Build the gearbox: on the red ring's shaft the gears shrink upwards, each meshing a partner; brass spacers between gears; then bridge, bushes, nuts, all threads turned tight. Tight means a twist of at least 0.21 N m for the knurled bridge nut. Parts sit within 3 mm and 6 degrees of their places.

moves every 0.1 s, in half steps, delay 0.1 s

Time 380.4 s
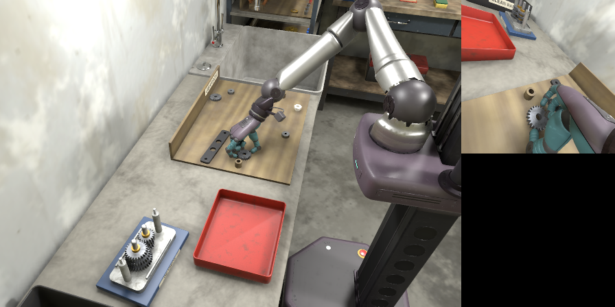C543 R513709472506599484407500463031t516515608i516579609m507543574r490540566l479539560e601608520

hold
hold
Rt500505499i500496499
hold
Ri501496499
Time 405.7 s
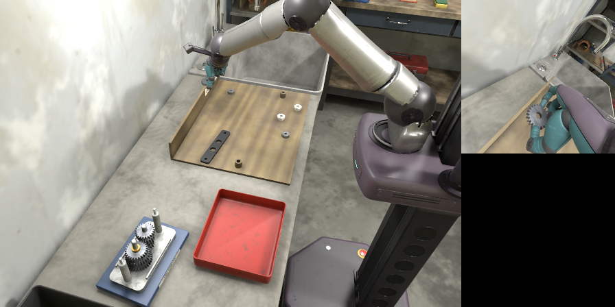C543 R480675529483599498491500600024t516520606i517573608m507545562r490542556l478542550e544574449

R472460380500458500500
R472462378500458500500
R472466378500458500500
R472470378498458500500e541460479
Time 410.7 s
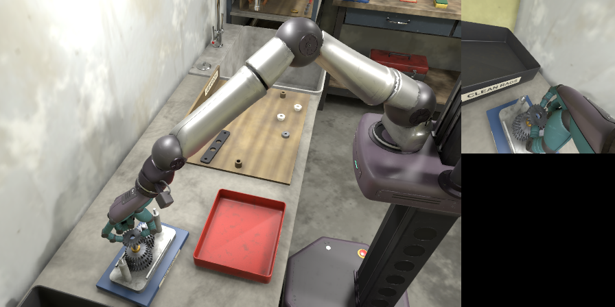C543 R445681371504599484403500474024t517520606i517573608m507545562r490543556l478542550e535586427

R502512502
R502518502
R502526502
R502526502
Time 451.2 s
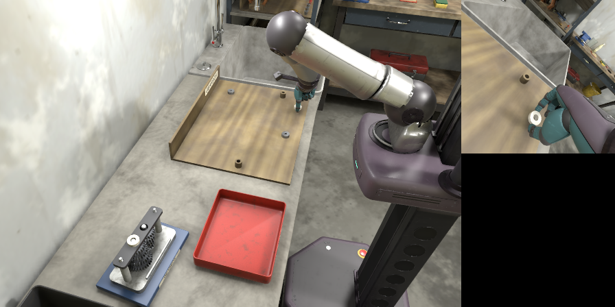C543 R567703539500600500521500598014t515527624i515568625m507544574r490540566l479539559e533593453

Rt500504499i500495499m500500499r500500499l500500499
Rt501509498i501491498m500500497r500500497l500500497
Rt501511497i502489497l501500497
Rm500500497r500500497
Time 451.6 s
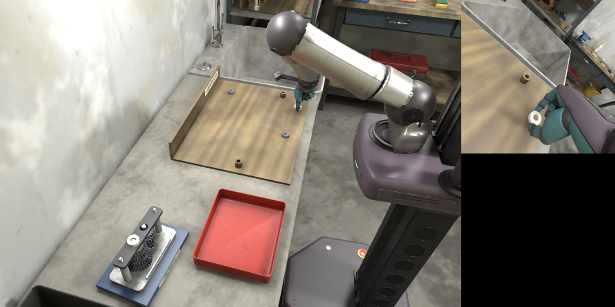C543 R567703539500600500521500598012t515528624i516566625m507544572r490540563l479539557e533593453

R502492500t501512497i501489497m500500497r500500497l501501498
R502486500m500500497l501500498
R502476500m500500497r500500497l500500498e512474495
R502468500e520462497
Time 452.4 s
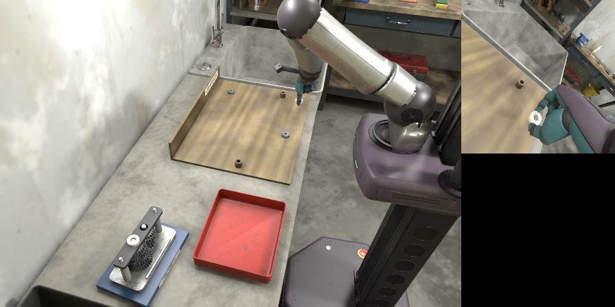C543 R566694539500600500521500598012t515528624i515566625m507544565r490541557l479540552e540580454

Re504492502
R502498500m500501499r500501499l500501499e500498500
Re500500500
Re500500500
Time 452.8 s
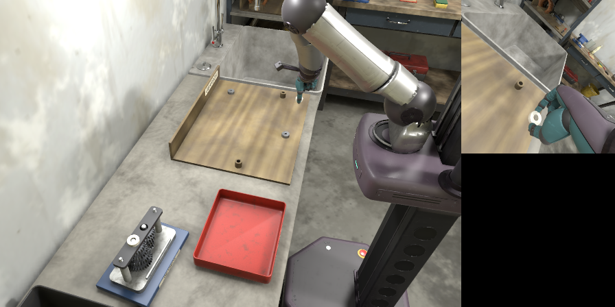C543 R567694539500600500521500598012t515528624i515566625m507545563r490542556l478541551e541579454

Rr499502499l500501500e500500500
Re500500500
R502496498
R495482488
R488464477e588406520
R471450460500494502500e617382512
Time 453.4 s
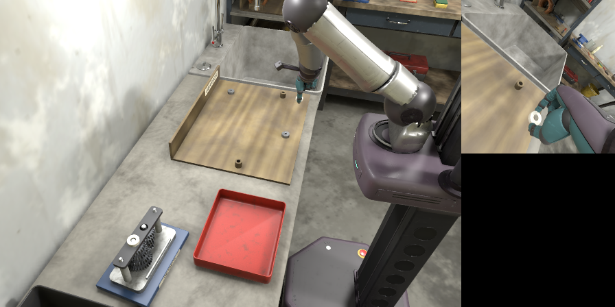C543 R566692537501600499521500598013t515528624i515566625m507545563r489543555l478542551e547572454

R456442445502486502500e618392492
R443446422500476500500e596418464
R434450408500472500500e581434449
R429456400500468500500e571446445
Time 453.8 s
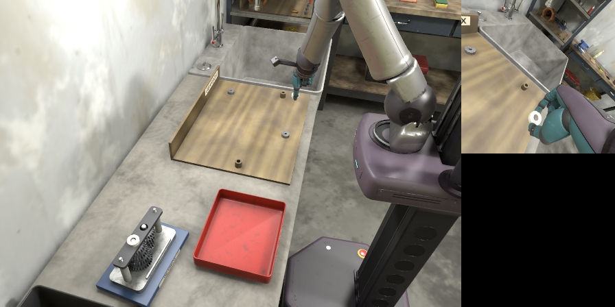C543 R557682527500600500511500599013t515528624i515566625m507545563r489543555l478542551e565555450

R427460399500468500500
R425464399500468500500
R425466399498468500500
R425468397498466500500
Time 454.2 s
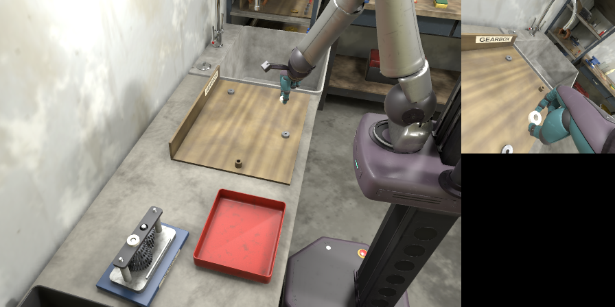C543 R544675508500600501491499600013t515528624i515566625m507545563r489543555l478542551e577548441

R425470397498466500500
R425472397500466500500
R423474397500466500500
R423476397500466500500
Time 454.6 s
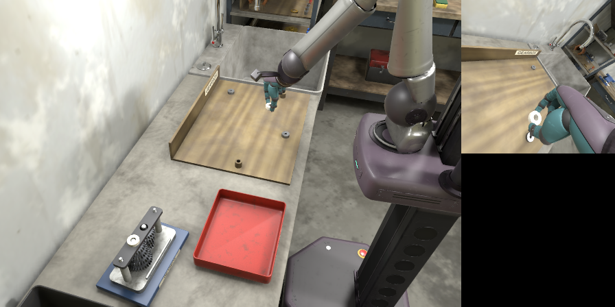C543 R530670489500600501470500595013t515528624i515566625m507545563r489543555l478542551e584545436

R423476397498466500500
R423478397498466500500
R423478397498466502500
R423480397498466502500
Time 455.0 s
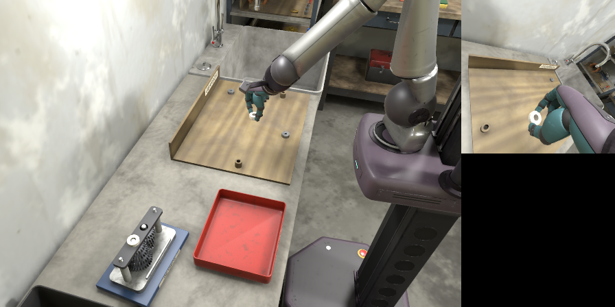C543 R515665470501600500450500587013t515528624i515566625m507545563r489543555l478542551e585545434

R423482397500468500500
R423482397500468500500
R423484395500466500500
R423484397498466502500
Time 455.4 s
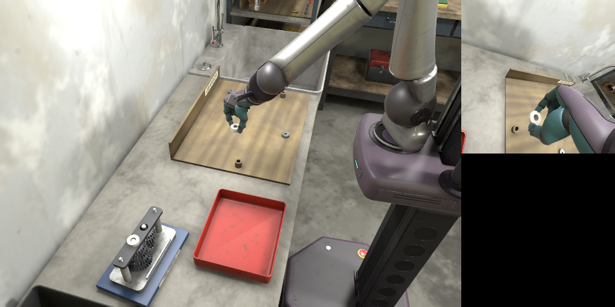C543 R501662451501600501434500575013t515528624i515566625m507545563r489543555l478542551e581546431

R423486397498466502500
R423488397498466500500e460518495
R423488395500466500500e456522495
R423490397500466502500
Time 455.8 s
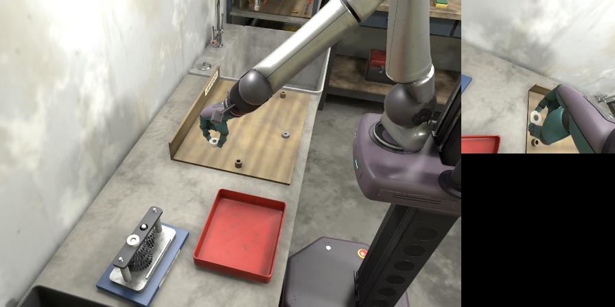C543 R486660432501600500419500559013t515528624i515566625m507545563r489543555l478542551e574550429

R423492397498466502500
R423494397498466502500
R423496397498466500500
R423500397500466500500
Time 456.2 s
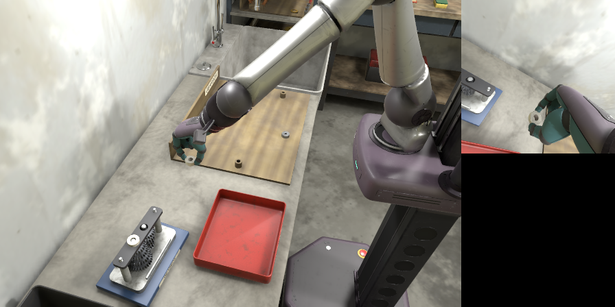C543 R472659412500600500408500540013t515528624i515566625m507545563r489543555l478542551e564555427

R425504399500466500500
R428508404498468502500
R434514412498472502500
R445520425498480502500
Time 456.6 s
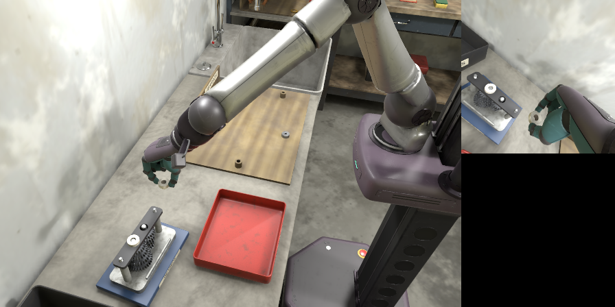C543 R458660394501600500402501520013t515528624i515566625m507545563r489543555l478542551e553565424

R456526439500488502500
R471530460500494502500
R484530477e473532488
R493520490
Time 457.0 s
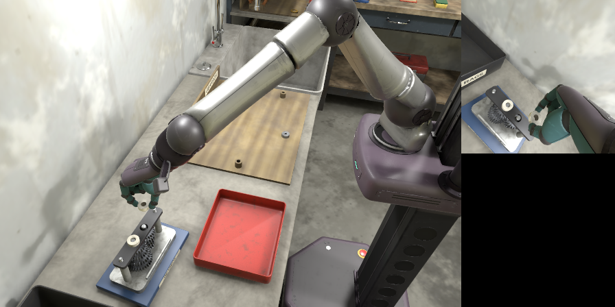C543 R450665383500600501401500512013t515528624i515566625m507545563r489543555l478542551e546572420

hold
hold
hold
hold
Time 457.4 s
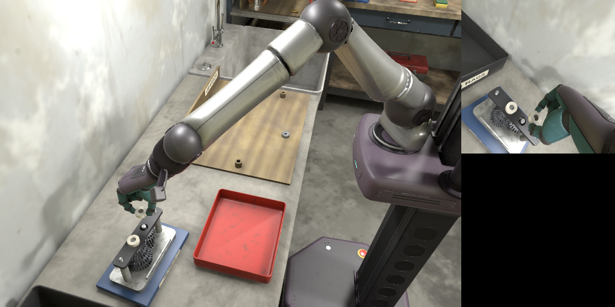C543 R449667382500600501401500512013t515528624i515566625m507545563r489543555l478542551e545573420

hold
hold
R502496504
hold
hold
R504498504t500512497
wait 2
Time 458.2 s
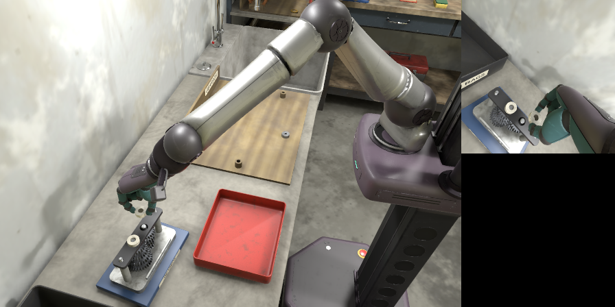C543 R449667383500600500401500512012t515528624i515566625m507545563r489543555l478542551e545573420

hold
R502512494
R501526488
R501534488
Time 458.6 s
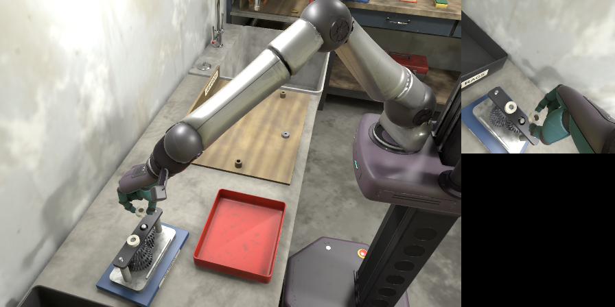C543 R449668382500600500401500513012t514528624i515566625m507545563r489543555l478542551e545574419

R502528494
R502520500
R502516502
R502514502
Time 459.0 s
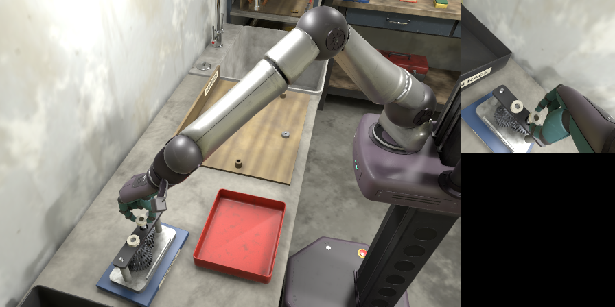C543 R449674381500600501401500512012t514528624i515566625m507545563r489543555l478542551e543576418

R502512502
R502508502
R502506502
R502504502
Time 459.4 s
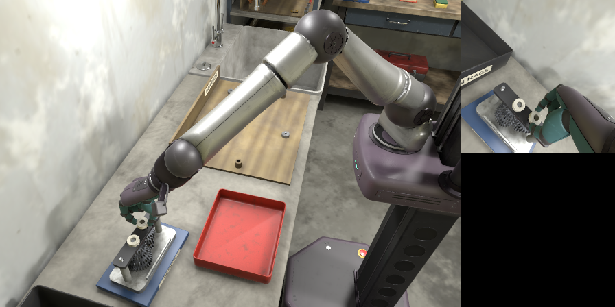C543 R449676381500600500401500512012t514528624i515566625m507545563r489543555l478542551e543577417

R502504502
R502506502
R502506502t502512497
R502506502
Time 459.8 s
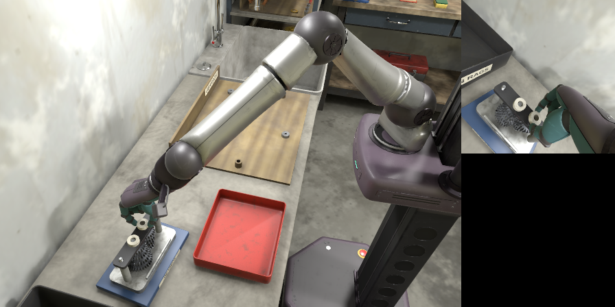C543 R449677381500600500401500512012t514528624i515566625m507545563r489543555l478542551e542578417

R502506502
R502506502
R502504502
hold
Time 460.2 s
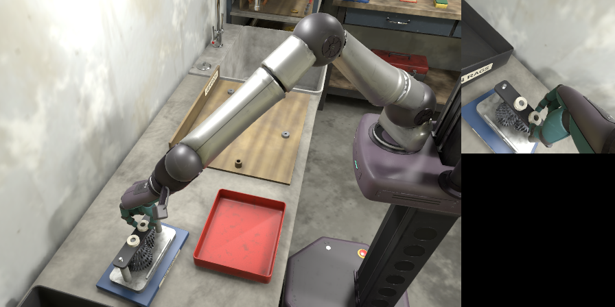C543 R449679381500600500401500512012t514528624i515566625m507545563r489543555l478542551e542579416

hold
hold
R502498502t501506499i501495499
Rt499500500i500499500
Rt500498500i500502500
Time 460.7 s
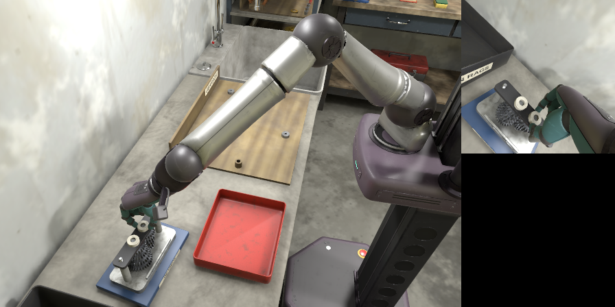C543 R449679381500600501401500512013t514528624i515566625m507545563r489543555l478542551e542579416

R502494502t500496500i500504500
R504482502t501493500i500507500m500499503r500499502l500499501
R506466504t501493500i500505500m500499506r501496504l501498505
R515450513500502500500t501496500m500500506r500499505l501499503
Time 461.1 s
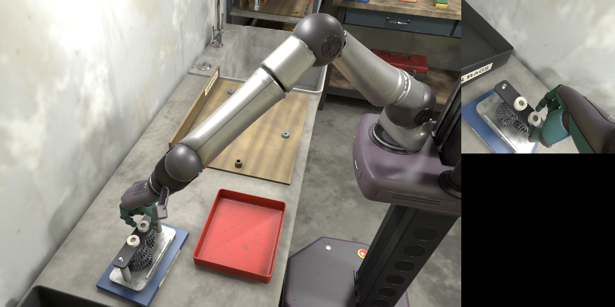C543 R449677381500600500401500513022t515522624i515572625m507544565r490542557l478541552e543577417

R526442528498506500500t500499500m500500506r500499503l501499505
R546448553498516500500m499500505r500501504l500500503
R565460574500530500500l500500502
R578476589500538500500m500500502r500501503l500500502e559442506
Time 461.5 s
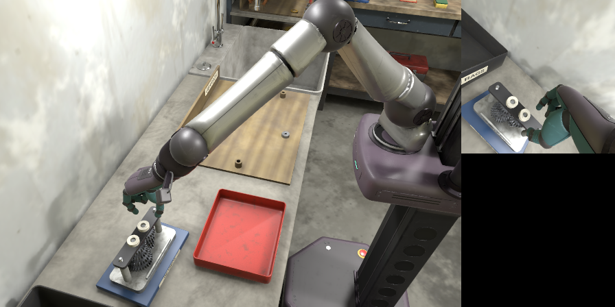C543 R454668387500600500402500519024t515519624i515573625m506544573r490541562l478540557e550568420

R582484593500544500500r500500502e557448506
R584492597500544500500m500500501
R584496597502544498500r500499501l501499501
R584502597502544498500r500499501
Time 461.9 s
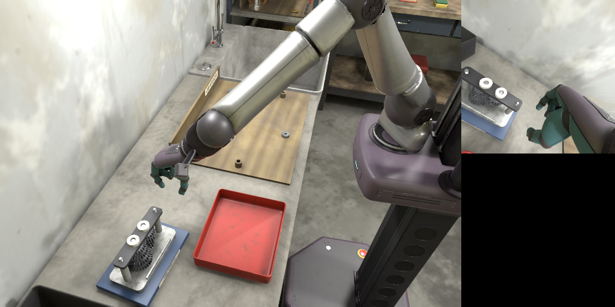C543 R468666404499600500410499544024t515519624i515573625m506544574r490541565l478540559e561558421

R584504595500546498500
R584506595500546500500
R584508595500544500500r500500501
R584512597500544500500
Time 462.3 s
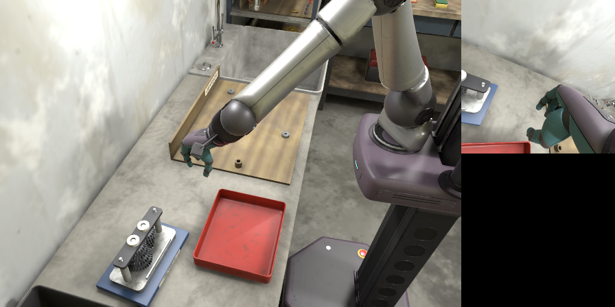C543 R483667421499600500426500567024t515519624i515573625m506544574r490540566l479539560e569553421

R584514597500544500500
R584514597502544498500
R584514595502544498500
R584518595500544498500
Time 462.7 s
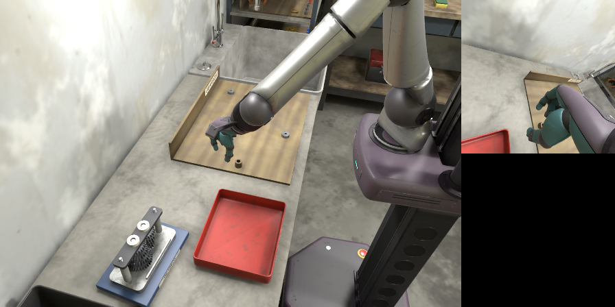C543 R498669438500600500447500585024t515519624i515573625m506544574r490540566l479539560e574551423

R584520597500546500500e509492519
R584522597500546500500
R584522597500544500500
R584524595500544500500
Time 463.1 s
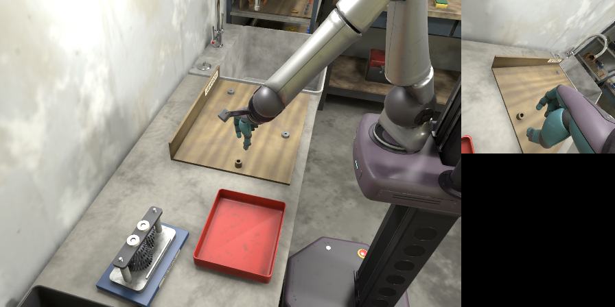C543 R513673456500600500474500597024t515519624i515573625m506544574r490540566l479539560e575550426

R586526597502544500500
R586530597502544498500
R584532597500544498500
R582536595500544500500
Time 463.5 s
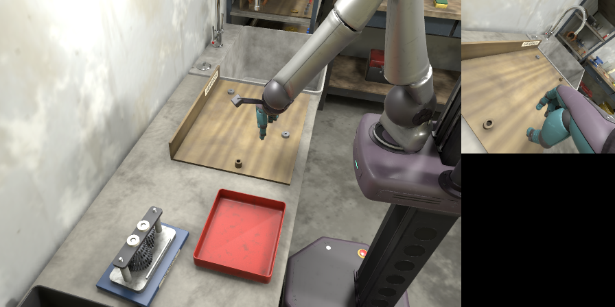C543 R528679473500600500501500600024t515519624i515573625m506544574r490540566l479539560e571551429

R582538593500544500500
R578542585500540500500
R569544578500536500500e446534536
R558546564500526500500e444536532
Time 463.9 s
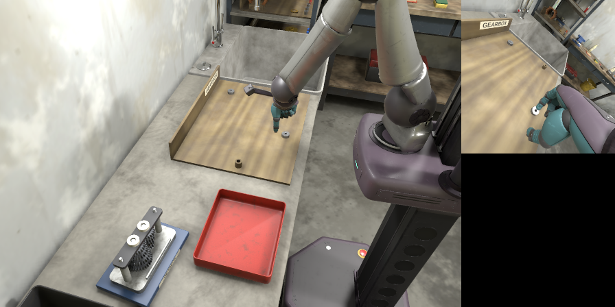C543 R542686489500600500527500596024t515519624i515573625m506544574r490540566l479539560e563556434

R545544551502516500500e445540522
R532542534
R519536521
R511524509500500500500
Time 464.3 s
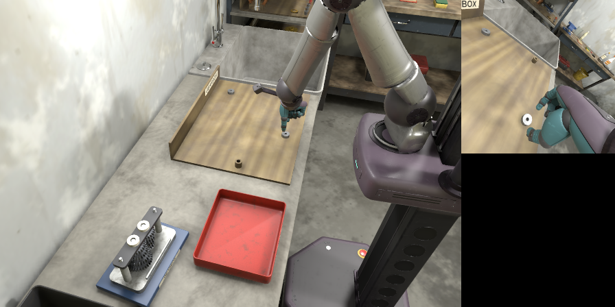C543 R550694498500600500537500593024t515519624i515573625m506544574r490540566l479539560e553563437

hold
hold
hold
hold
hold
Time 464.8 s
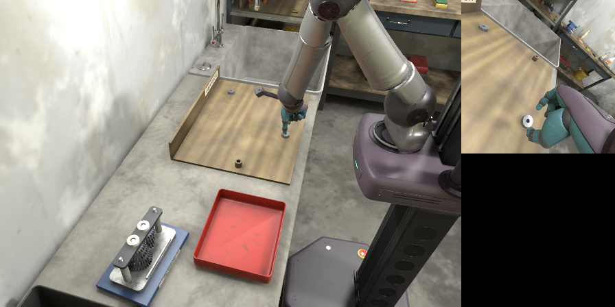C543 R551696499500600500537500593024t515519624i515573625m506544574r490540566l479539560e552564437

R502500500
hold
R502500500
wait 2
R500506500
R500512500
R500524500
R502532500
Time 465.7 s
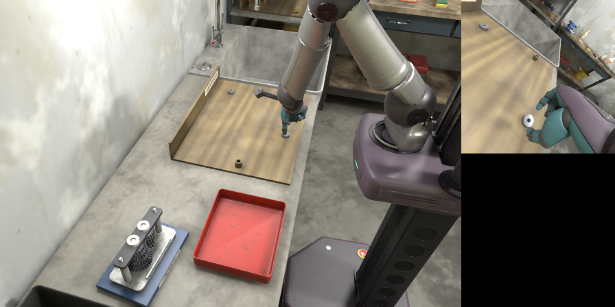C543 R550698499500600500537500593024t515519624i515573625m506544574r490540566l479539560e549567436

R502532500
R502524500
R502516500
R502512500
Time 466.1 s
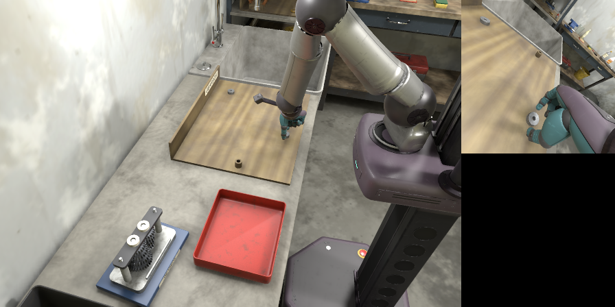C543 R550703498500600500537500593024t515519624i515573625m506544574r490540566l479539560e544572434

hold
R502502502
hold
hold
hold
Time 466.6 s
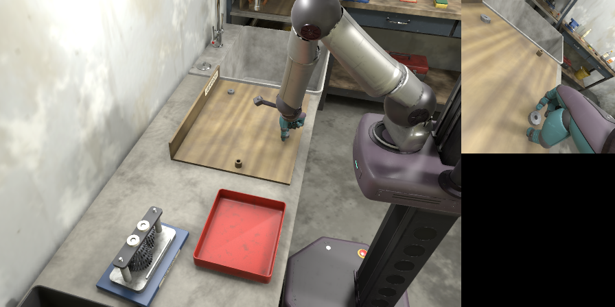C543 R550704499500600500537500593024t515519624i515573625m506544574r490540566l479539560e543573434

Rt500505500i500496500
hold
Rt500505500i500496500
Rt500504500i500496500
R504500502t500504500i500496500
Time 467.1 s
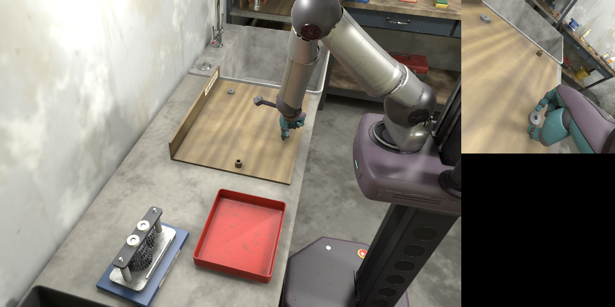C543 R550704499500600500537500593017t515525624i515570625m506544574r490540566l479539560e543573434

Rt500504500i500496500
Rt499500500i500496500
Rt500503499i500498499
Rt500508498i500494498m500500498r500500498l500500499
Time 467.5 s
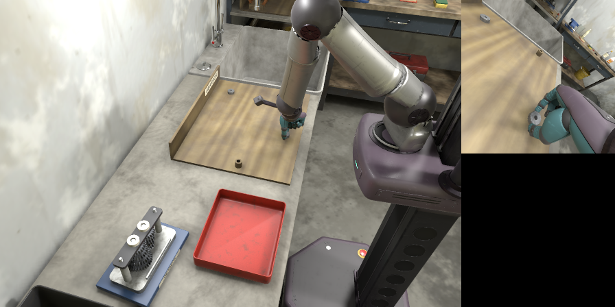C543 R550704499500600500537500593014t515526625i515567626m506544574r490540566l479539560e543573434

Rt501512497i501491497m500500497r500500497l501500497
R502498500i501490497m500500497r500500497
R502492500t501511497m500500497r500500497l501500497
R502484500m500500497r500500497
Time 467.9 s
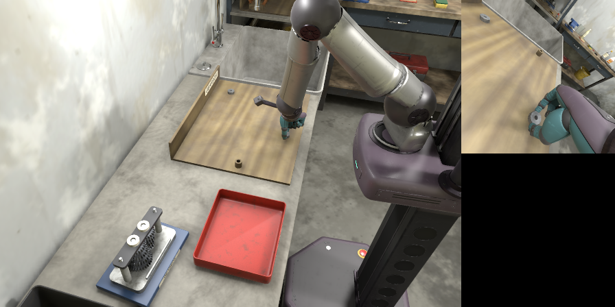C543 R550704499500600500537500593012t515528624i515566625m506544571r490540563l479539557e543573434

R502476500m500500497r500500497l500500498
R502468500m500500497r500500497l500500498
R502460500
R502456502m500500497r500501497l500501498e547454519
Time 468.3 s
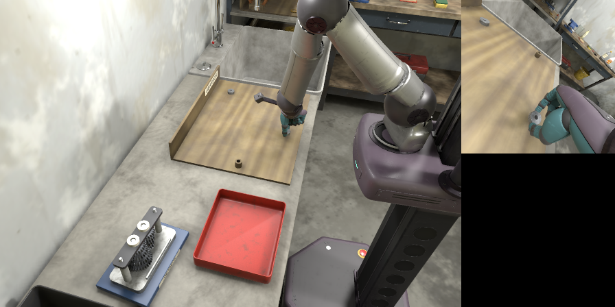C543 R551700498500600500537500593012t515529624i515566625m506544567r490540560l479539554e549567435

R502468502
Rm500500497l500501498
R502496500i502489498m500501498r499501499
hold
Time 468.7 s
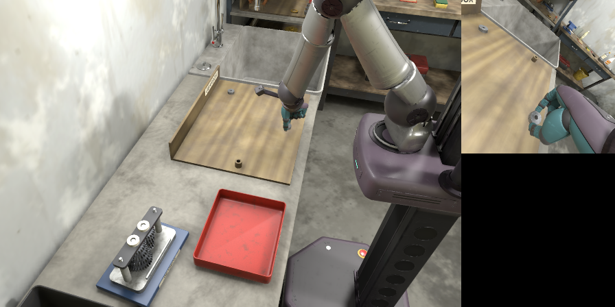C543 R551695499500600500537500593012t515529624i515566625m506544564r490541557l479541552e553563437

hold
R495480492r500501499l500501499
R487460483500498500500
R472448464500488500500
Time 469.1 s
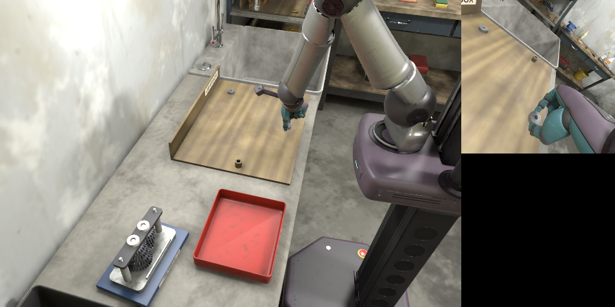C543 R550693498500600500537500593012t515529624i515566625m506545563r490542556l478541551e557560437

R461448448500476500500
R450452437500466500500
R445456431500460500500
R443462430500456500500
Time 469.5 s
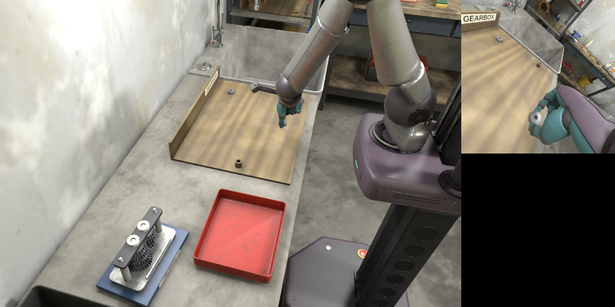C543 R542684488500600500522500598012t515529624i515566625m506545563r490542556l478542551e568553432

R443466430500456500500
R443470430498456500500
R443470430498456500500
R443472430500454500500
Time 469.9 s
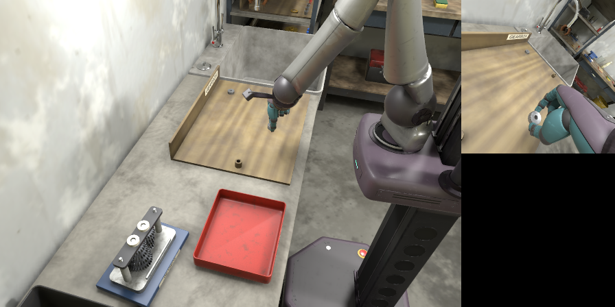C543 R531678475500600500494500600012t515529624i515566625m506545563r490542556l478542551e575549428

R443474430500456502500
R443478430500456502500e522492499
R443478430498456500500
R443478430500456500500
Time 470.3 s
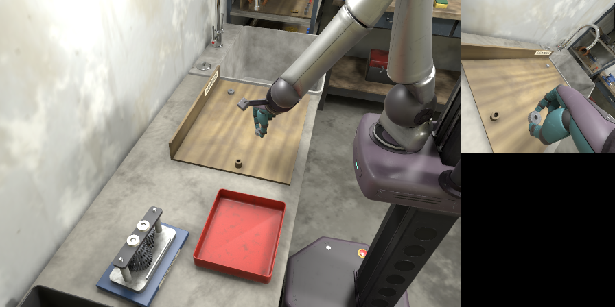C543 R521674462500600501467500594012t515529624i515566625m506545563r490542556l478542551e580548428

R443478430500456500500
R443480430500456502500
R443482430498456502500
R445482431498456500500
